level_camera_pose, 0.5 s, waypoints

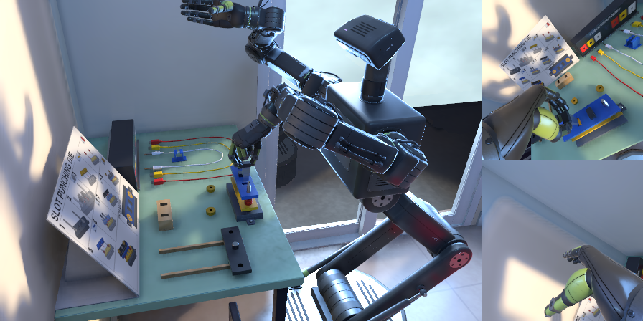R -116 251 1210, -72 -17 -67, -68 -2 73, 96, tips 15 -12 123, 21 106 124, 4 106 125, -13 107 122, -28 104 102. L 14 650 1049, 0 100 -2, 98 0 21, 21, tips 15 -27 124, 24 -63 125, 6 -63 125, -10 -43 56, -22 -42 50. Camera 815, 0 52 85, 100 0 0
R471563553428483433432498573096t500500500i500500500m500500500r500500500l500500500 L504662512500600498598500521021t500500500i500500500m500500500r500500500l500500500

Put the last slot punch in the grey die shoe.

L503665512501600500597499522007t501485496i499507498m500507497l501500500
